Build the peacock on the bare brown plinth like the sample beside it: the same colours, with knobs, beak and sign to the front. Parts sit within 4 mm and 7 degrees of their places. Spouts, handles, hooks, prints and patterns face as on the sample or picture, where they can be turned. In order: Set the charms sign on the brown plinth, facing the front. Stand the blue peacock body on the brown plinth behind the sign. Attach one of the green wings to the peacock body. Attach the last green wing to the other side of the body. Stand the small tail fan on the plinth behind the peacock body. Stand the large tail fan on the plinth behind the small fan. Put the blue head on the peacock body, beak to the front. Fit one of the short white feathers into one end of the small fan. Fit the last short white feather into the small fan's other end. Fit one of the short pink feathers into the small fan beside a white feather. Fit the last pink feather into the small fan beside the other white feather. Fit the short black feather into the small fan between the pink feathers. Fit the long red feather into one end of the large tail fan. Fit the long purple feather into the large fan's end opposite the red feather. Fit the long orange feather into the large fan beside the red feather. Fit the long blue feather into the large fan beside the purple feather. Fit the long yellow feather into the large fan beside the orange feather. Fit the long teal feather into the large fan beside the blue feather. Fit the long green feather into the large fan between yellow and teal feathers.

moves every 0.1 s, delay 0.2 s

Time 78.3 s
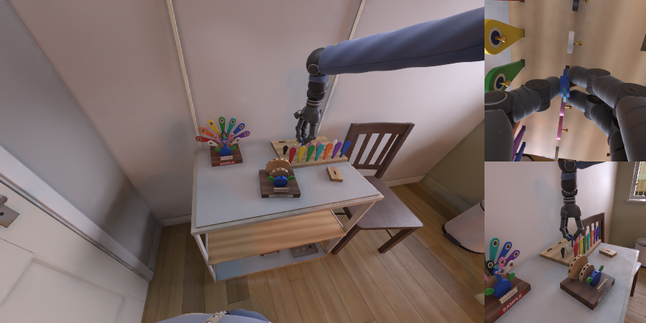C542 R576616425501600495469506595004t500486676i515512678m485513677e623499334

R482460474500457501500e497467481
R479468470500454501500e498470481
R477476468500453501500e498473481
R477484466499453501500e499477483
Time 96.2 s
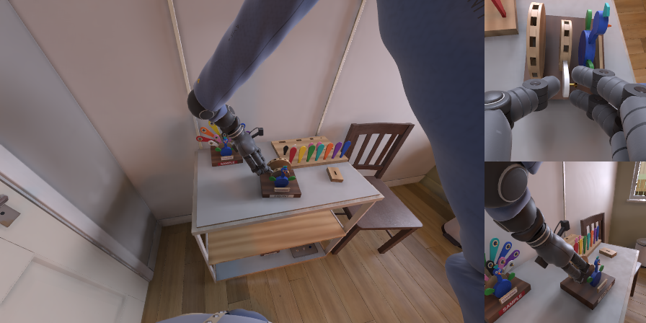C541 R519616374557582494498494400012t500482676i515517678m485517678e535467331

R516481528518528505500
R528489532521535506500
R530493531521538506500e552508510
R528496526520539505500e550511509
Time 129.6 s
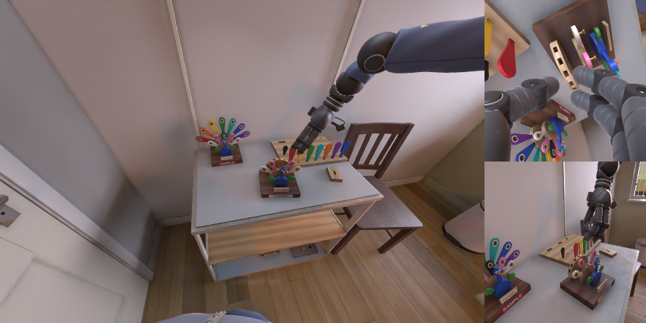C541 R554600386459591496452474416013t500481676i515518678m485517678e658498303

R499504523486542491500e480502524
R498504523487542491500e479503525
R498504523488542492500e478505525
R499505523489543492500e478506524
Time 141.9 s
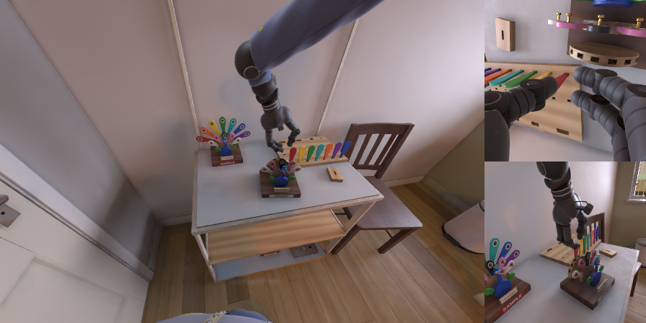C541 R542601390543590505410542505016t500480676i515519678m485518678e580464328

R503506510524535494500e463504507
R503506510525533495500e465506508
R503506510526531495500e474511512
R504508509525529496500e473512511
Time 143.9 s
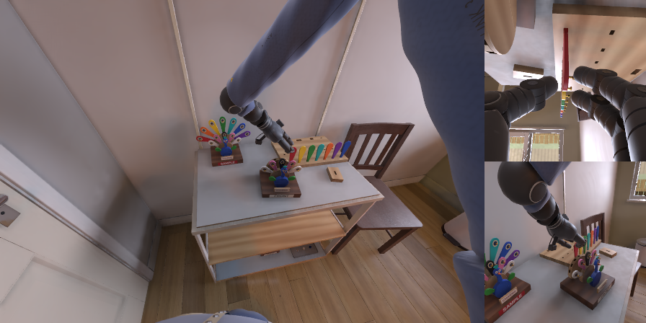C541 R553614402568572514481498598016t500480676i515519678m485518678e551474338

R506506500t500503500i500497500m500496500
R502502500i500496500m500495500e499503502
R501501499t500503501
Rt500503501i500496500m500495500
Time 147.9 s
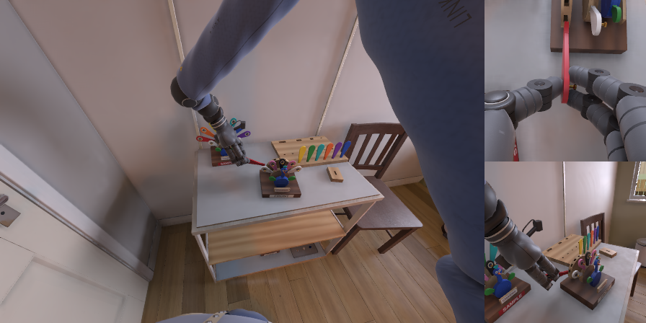C541 R499616383547588497497498400001t500487676i515511677m485510678e530471333

R501499499498499500500
R503500499496498501500
R503500500495497501500
R503500499495497501500
R502499499
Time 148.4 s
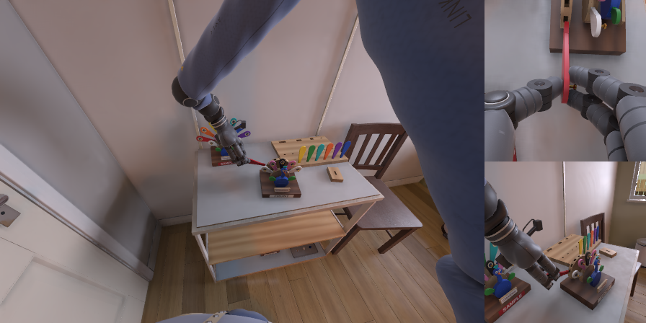C541 R500616383546588495499494400001t500487676i515511677m485510678e532472334

R503500499
R503500499
R503500499
R503500499
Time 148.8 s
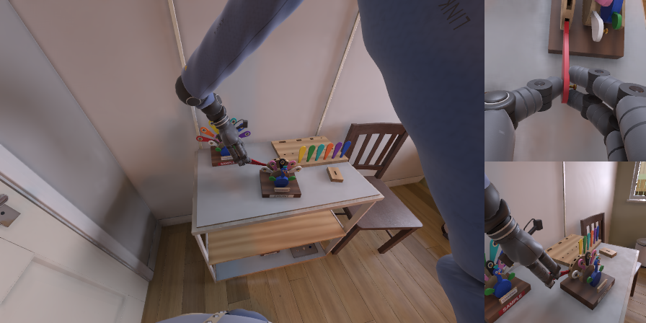C541 R501616383546588492502491400001t500487676i515511677m485510678e532472334

R504500499500500499500
hold
hold
hold
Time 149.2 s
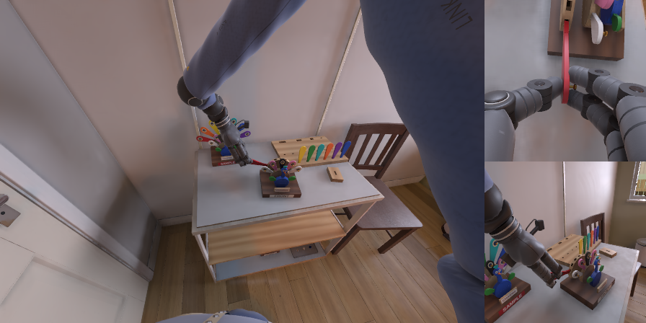C541 R502616383546588492502490400001t500487676i515511677m485510678e533472334

R498499499
R496497499
R496496500500501501500
R499495500499502502500
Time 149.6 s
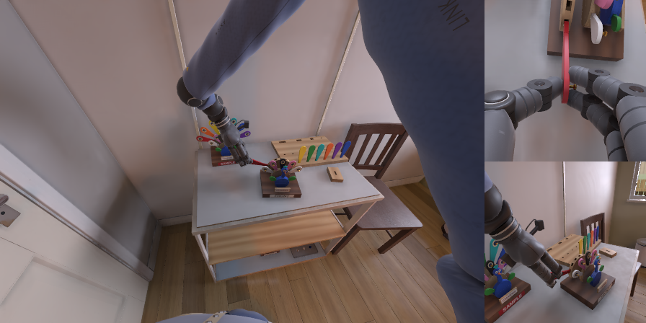C541 R502616383547588492502490400001t500487676i515511677m485510678e532472334

hold
R501498499500500501500
R501499499
R502499499
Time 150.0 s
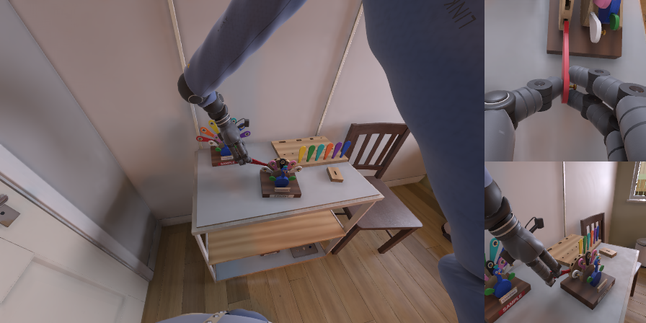C541 R501615384545589491500489401001t500487676i515511677m485510678e534472334

R502500499
R503501499
hold
hold
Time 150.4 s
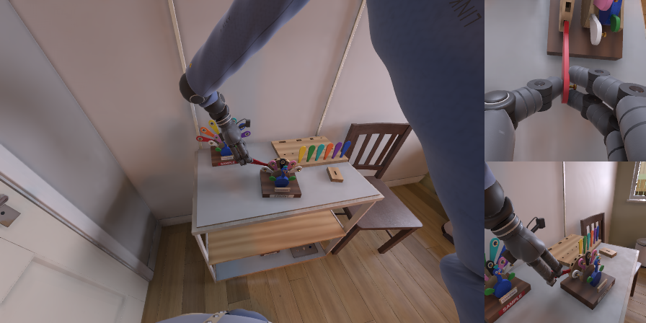C541 R502616384544589491501490401001t500487676i515511677m485510678e535471334

hold
R503498499500500501500
R507498499500501502500e520504507
R510499499500501502500e525507509
R510501500500500502500e523508509
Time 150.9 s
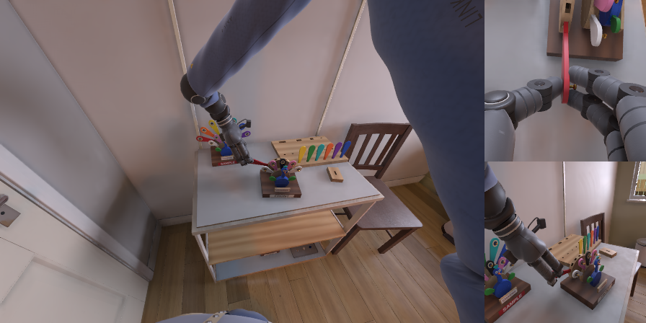C541 R504616384544589491501490401001t500487676i515511677m485510678e539472335

R509501499e515506506
R508500499
hold
R502500499
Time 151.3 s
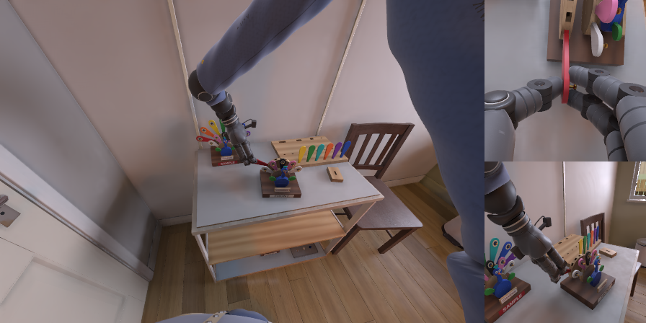C541 R507616384541591491501490401001t500487676i515511677m485510678e545473337

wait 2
Rt500511495i500492497m500490496
Rt500504499i500497499m500497499
R500499499t500499500i500501500m500501500
Rt500498500i500502500m500502500
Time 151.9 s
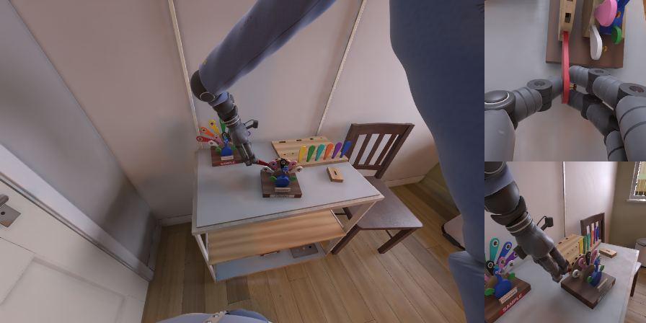C541 R508616384542590491501490401001t500487676i515511677m485510678e547473337

Rt500497500i500503500m500503500
Rt500496500i500504500m500504500
Rt500496500i500504500m500506500
hold
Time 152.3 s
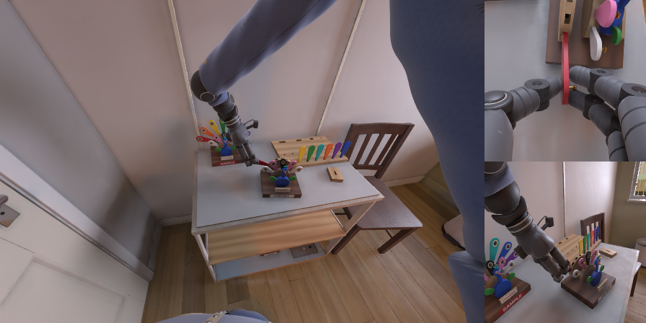C541 R508616384542590491501490401008t500483677i515514677m485513678e546473337

hold
Ri500501501
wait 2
R498499500
hold
R498498499
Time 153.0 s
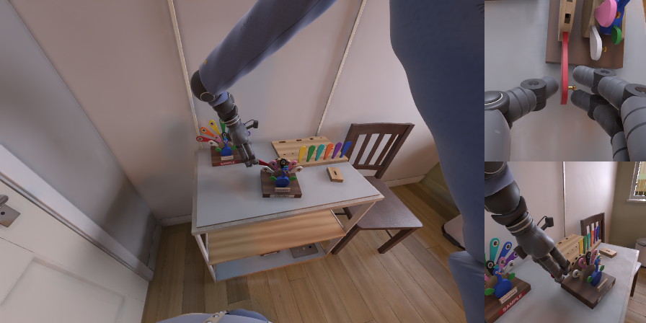C541 R508616384542590491501490401015t500481677i515518678m485518678e546473337

R496493499
R494487500
R491478501501502500500
R492472503502504500500
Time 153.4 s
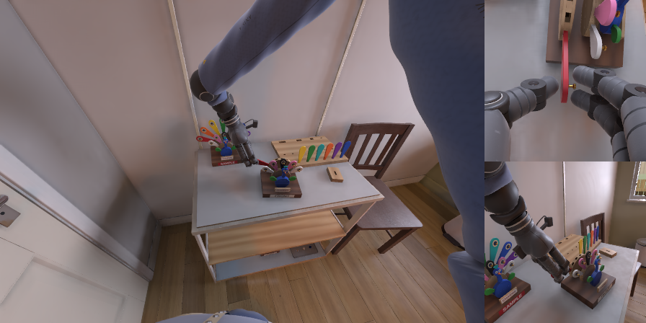C541 R507615384542590491500490401015t500481677i515518678m485518678e545472336

R507471506505510501500
R525475510508516501500i500501500
R542482513511523502500e545493496
R550487513513528502500
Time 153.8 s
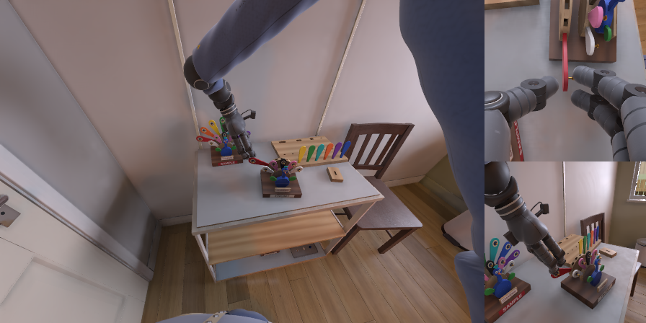C541 R508604386540591491491495401015t500481677i515518678m485518678e552467333

R553491513514532502500
R553493512515535503500
R552494512515538503500e563509494
R551494511515540503500e560510492
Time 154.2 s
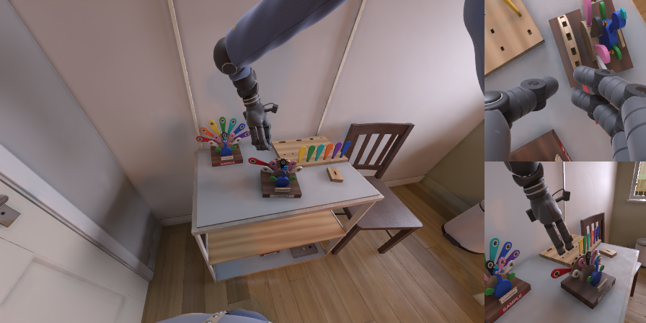C541 R528600392534594493451511414015t500481677i515519678m485518678e576467332

R549496511514541503500e558512491
R548496511513541504500e558514490
R548497510512541504500e556517489
R548497510512542505500e553518487
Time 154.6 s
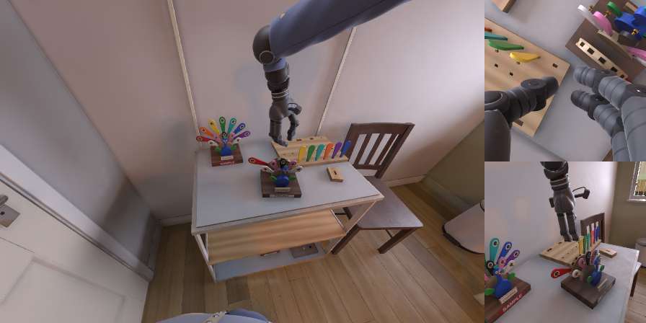C541 R549598398525597496412521458015t500481677i515519678m485518678e601471327

R548498510511542505500e551519486
R548498509509542505500e548520485
R548499510508542505500e546522485
R549500510508542506500e544523484
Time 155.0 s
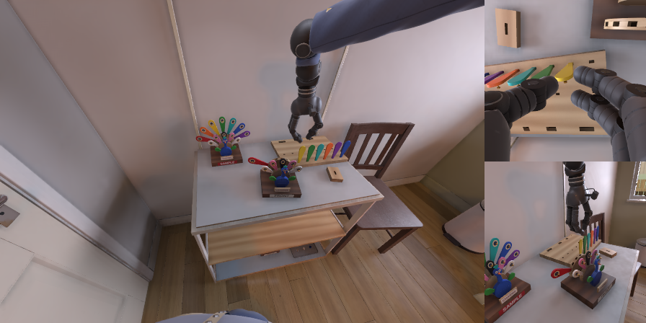C541 R567598402517598498402517512015t500481677i515519678m485518678e618476323

R551500510507541506500e542523484
R552501510505539506500e538524485
R549503510504535505500e532523488
R545505510503531504500e527522490
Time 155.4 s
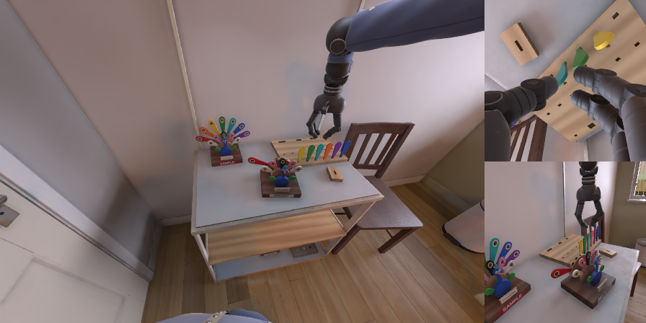C541 R587598407508600501426506567015t500481677i515519678m485518678e636485315

R539506509503525504500e522520492
R532508507502519503500
R524510505501514502500
R516511504501511501500
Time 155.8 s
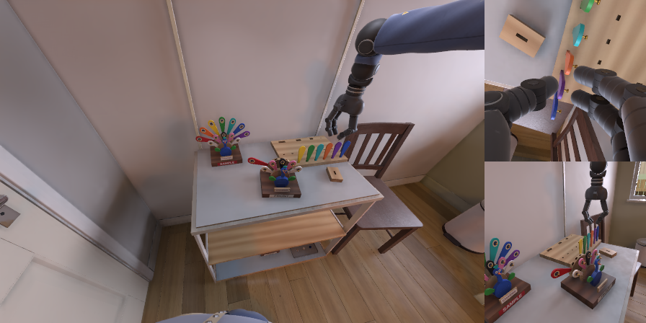C541 R606601411502600502463499593015t500481677i515519678m485518678e648493310

R508511502501507501500
R503508500500504500500
R500503499500502500500
hold
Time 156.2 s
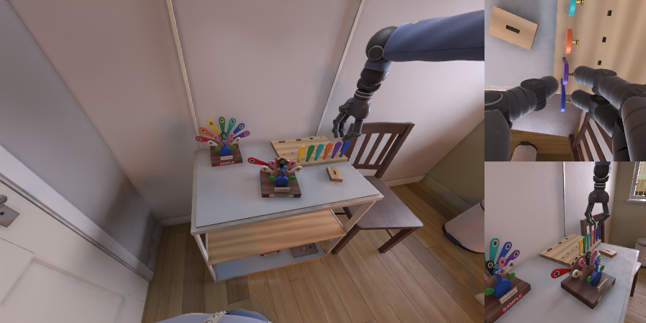C541 R614606413499600503479497598015t500481677i515519678m485518678e652498309

hold
hold
R499499500
R499500500
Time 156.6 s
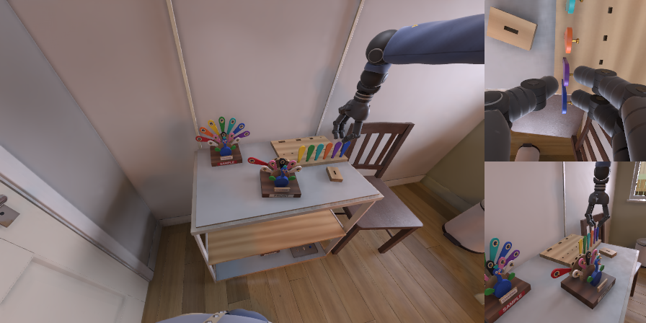C541 R615607413499600503481497598015t500481677i515519678m485518678e653499309

R499505500
R499512500
R499517501
R498518501500499500500e500510507
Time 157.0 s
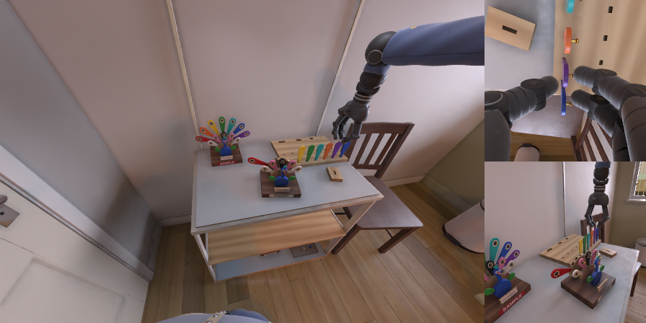C541 R615610414499600503481497598015t500481677i515519678m485518678e653501310

R498514500e500507505
R498508499t500504500i500495500m500495500
R499503499t500505500i500494500
R499501499t500505500i500494500m500495500
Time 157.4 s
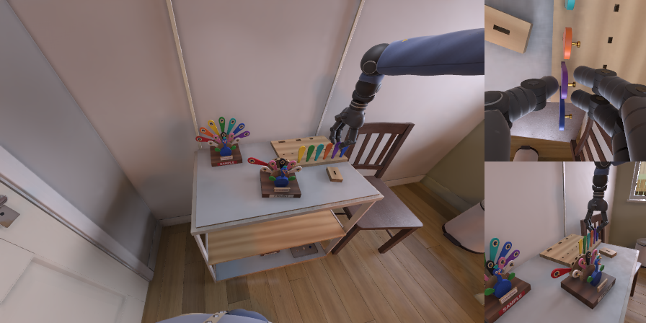C541 R615617414499600502480497598015t500481677i515519678m485518678e653503312

Rt500505500i500494500m500494500
Rt500505500i500494500m500494500
Rt500501499i500498499m500499499
Rt500506497i500495497m500496497
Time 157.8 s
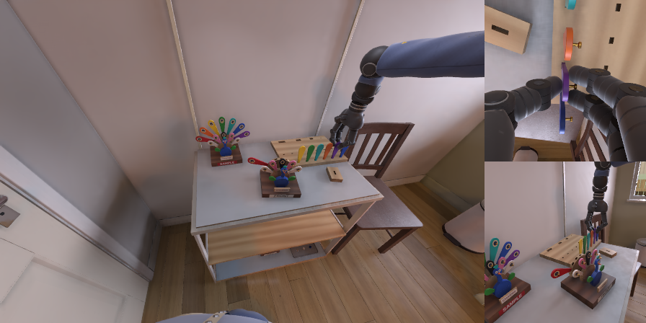C541 R615618414499600503480497598003t500486677i515512679m485512679e653504312

R499498499t500512494i500491495m500491495
R499493499t500516493i500488495m500488495
R499486499t500515493
R498478499500497501500
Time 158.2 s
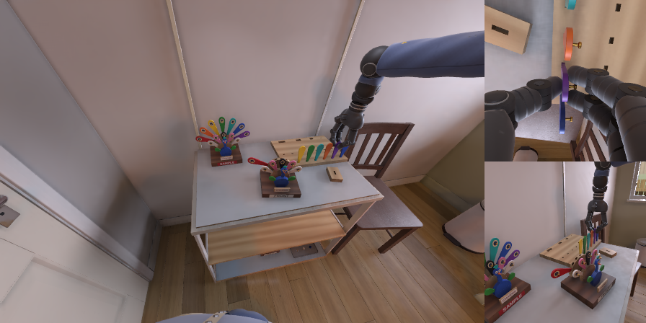C541 R615617414499600503480497598001t500487676i515511678m485511678e653504312

R498472498500493503500
R498468493501485506500e505489487
R498468488501477509500
R497468484503471511500
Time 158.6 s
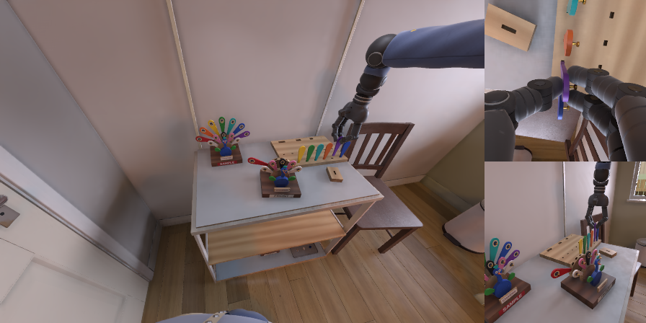C541 R614607413494600503470495595001t500488676i515511678m485511678e654500308

R495471482504468513500
R494474481506467514500e518500474
R493478480508466514500e517501475
R493481479509467514500
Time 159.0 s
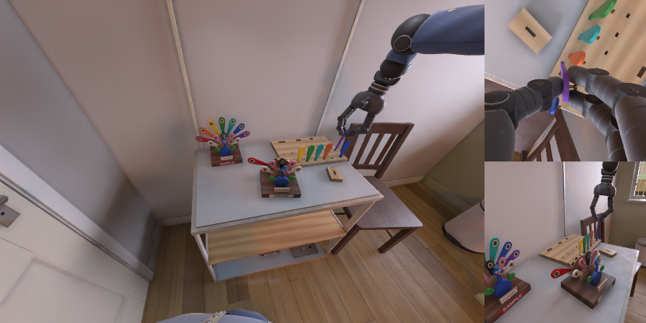C541 R612595407476597502434482573001t500488676i515511678m485511678e661497297

R493485479511468514500
R491491479513469514500e525525478
R489497478514469515500e525530479
R489505479515470515500
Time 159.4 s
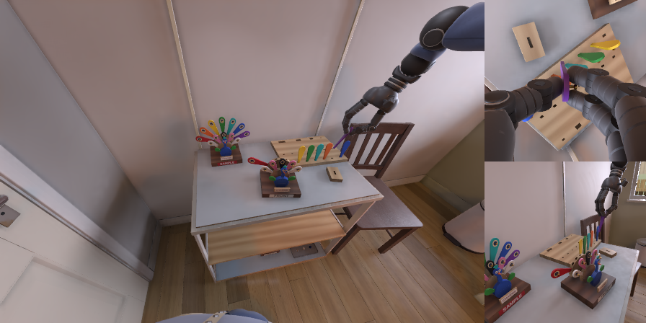C541 R610589399459591502416461537001t500488676i515511678m485511678e667499289

R487510482517471515500
R487514485519472515500
R487517487521473515500
R488519490522475515500e515529487
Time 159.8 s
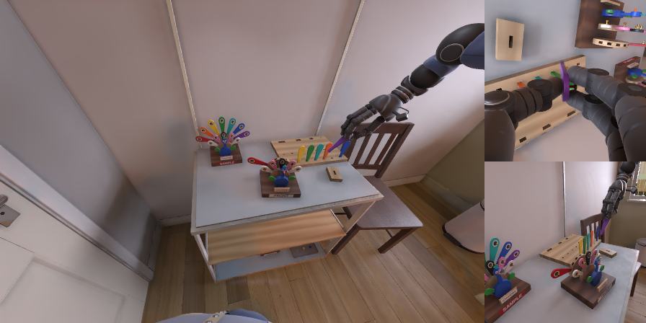C541 R604591391440580500420440489001t500488676i515511678m485511678e676510280

R487521491523476516500e513528489
R486522492524477516500
R486523493526479516500
R485522495527481516500
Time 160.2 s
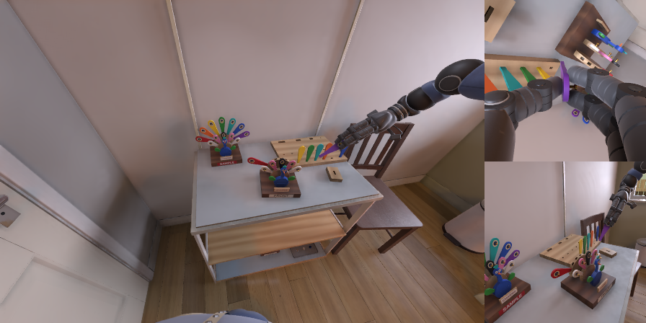C541 R598600387423563497451437439001t500488676i515511678m485511678e683523274

R484523495528482516500
R481523496528484515500
R480522496526486514500
R480520497524489513500
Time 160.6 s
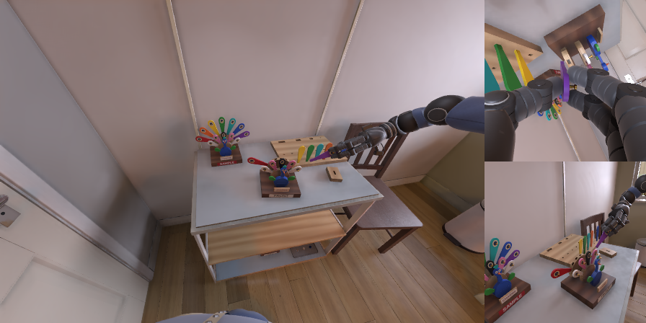C541 R592609385411546496483460410001t500488676i515511678m485511678e686535273

R480517498521492511500e501523505
R480513498517494509500
R481510499514496507500
R485507499510498506500
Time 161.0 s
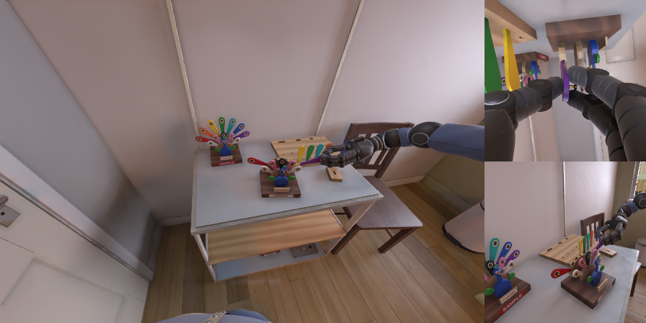C541 R584616384405532495501488401001t500488676i515511678m485511678e687544275

R490504499506499504500
R494501499503499502500
R497499500
hold
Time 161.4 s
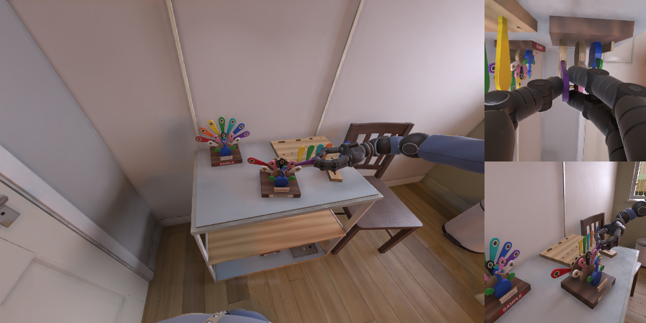C541 R579619384404527495504498400001t500488676i515511678m485511678e686548276

hold
hold
R499499499
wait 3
R498498499
R497498498499500499500
R496498498
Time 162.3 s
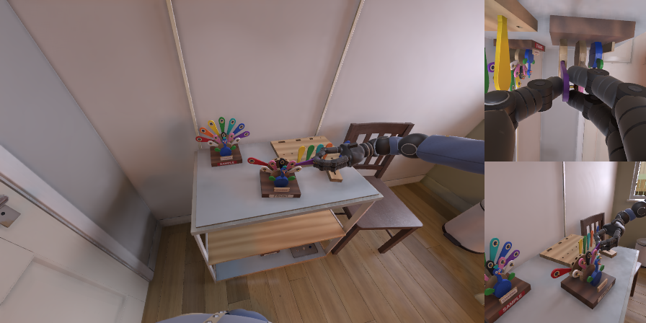C541 R579619384404527495504498400001t500488676i515511678m485511678e687548277

R495498499499499499500
R495498499
R496499499499500500500
R496499499
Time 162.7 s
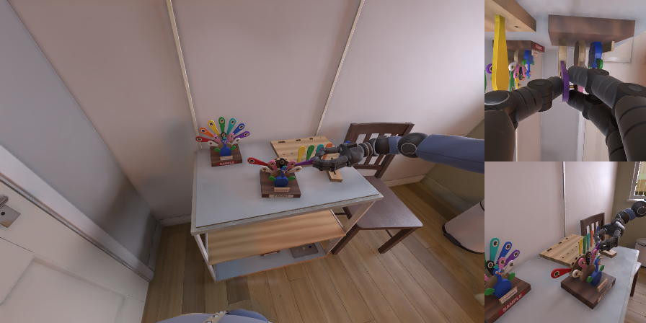C541 R578619384404528495505497400001t500488676i515511678m485511678e686547277

R496499499
R495499499
R495500499
R496500499
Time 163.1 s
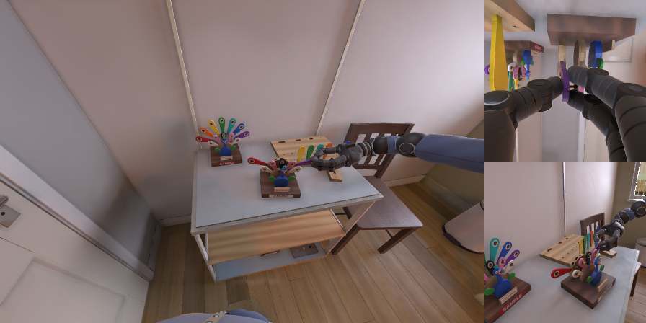C541 R577619384404528494505496400001t500488676i515511678m485511678e686548278

hold
hold
hold
R493495500500500496500
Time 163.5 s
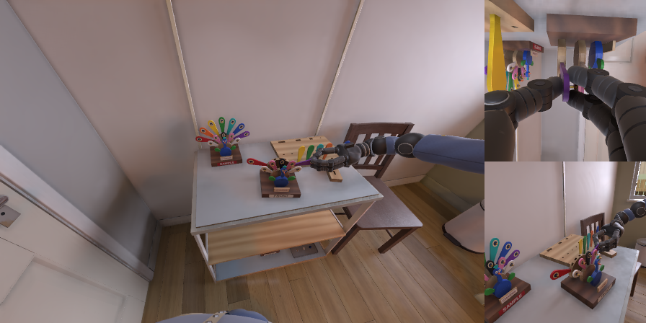C541 R576619384404527494505496400001t500488676i515511678m485511678e686548278

R489493500500500493500
R487493499500499492500
R488496499500500494500
R489498500500500496500
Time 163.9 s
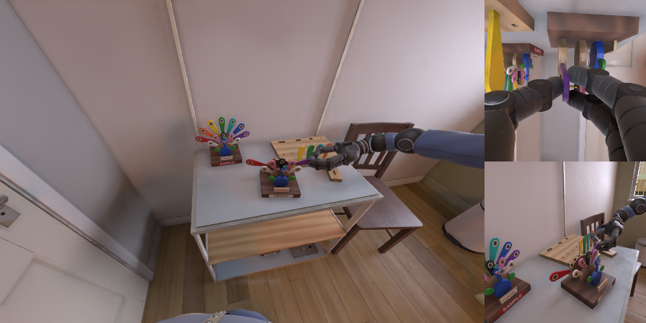C541 R573618384406534494505496400000t500488676i515511678m485511678e685543280

R490499499
R493499500
hold
hold
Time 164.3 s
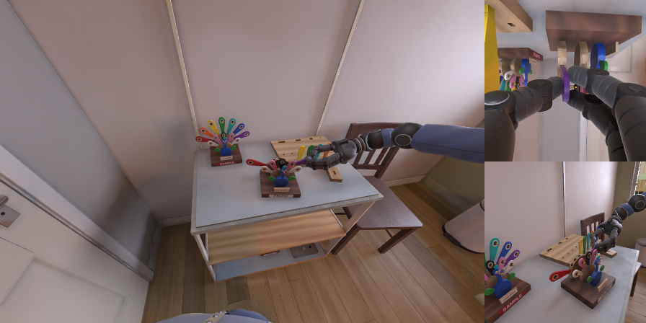C541 R570618384407537494505496400000t500488676i515511678m485511678e684542281

hold
R498499499t500507497i500494497m500494498
R499498499t500499500i500499500m500499500
Rt500499500i500501500m500501500
Rt500498500i500503500m500503500
Rt500497500i500504500m500504500
R501498499t500495500i500506500m500505500
R506496500e500496499
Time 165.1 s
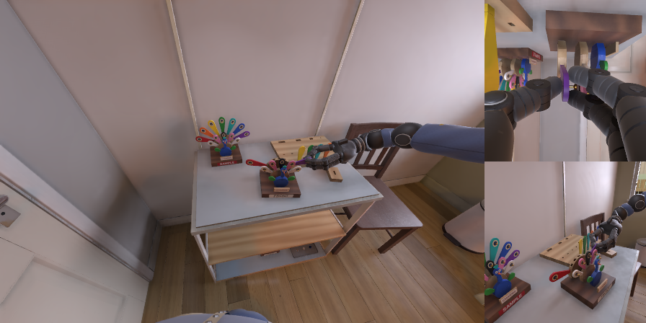C541 R570618384407537494505496400005t500486676i515513678m485513678e684542281

R511493500i500503500
R517490500498501498500
R521489501495503496500
R520489502489506493500
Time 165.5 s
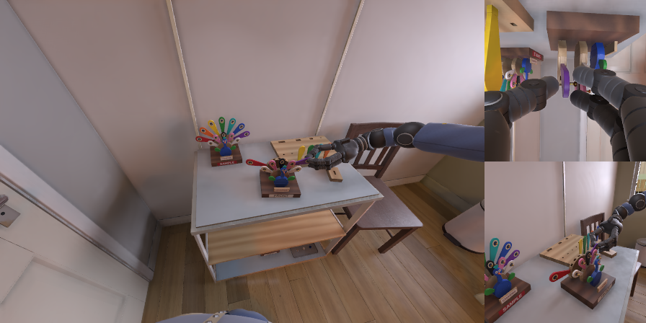C541 R574616384407537494505495400014t500481676i515518678m485517678e685539279

R515490502484509489500m500501500
R511490504480512486500
R509490506478514485500
R508491507477516484500
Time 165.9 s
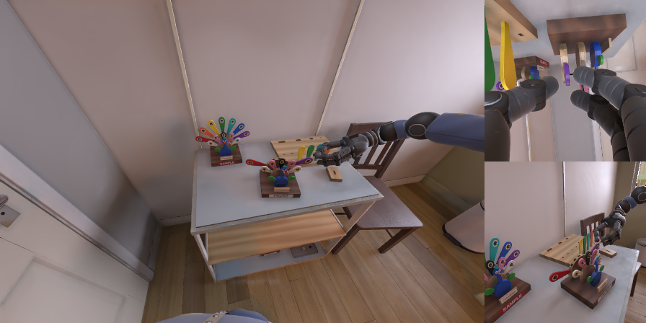C541 R581613385411545496495482402015t500481676i515518678m485518678e685535277

R507491508477519483500
R506491508478521482500e490483513
R505491508478522482500
R503492508480523483500
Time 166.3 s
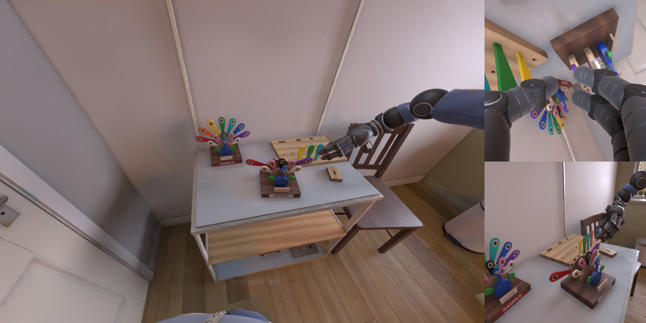C541 R585610388422562498467456417015t500481676i515518678m485518678e682527279

R503492509481525483500
R502492509483526483500
R502492509484527483500
R502493509486528484500e481477520
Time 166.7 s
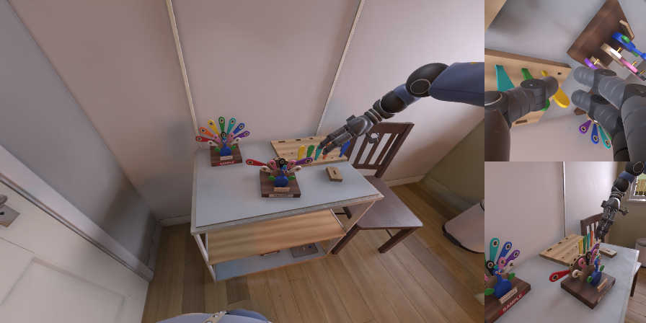C541 R589607393441581501428448454015t500481676i515518678m485518678e676517287

R502494509487529484500
R502494509489530484500
R502494509491530484500
R502494510493531485500e477482523
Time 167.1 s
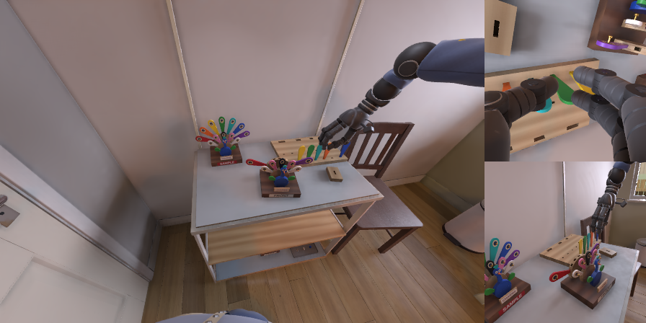C541 R591605397462592503407462498015t500481676i515518678m485518678e668508295

R502495510495531485500e473476523
R502495510496532485500e471476523
R502495510498532485500e470481525
R502496511500532485500e471486525
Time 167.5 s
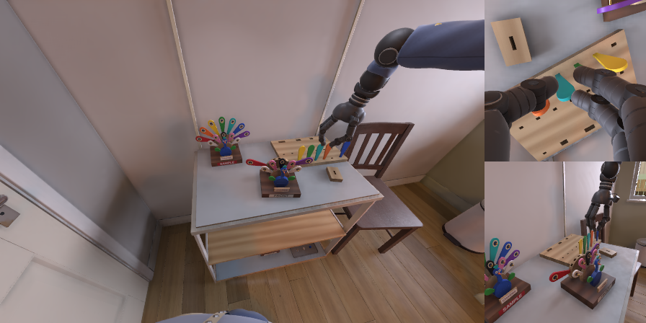C541 R593604401482598505409481537015t500481676i515518678m485518678e661502301

R503498511502532486500e468483525
R504500511503531486500e467482523
R504501511505528487500e462477521
R504504509505525489500e466483519
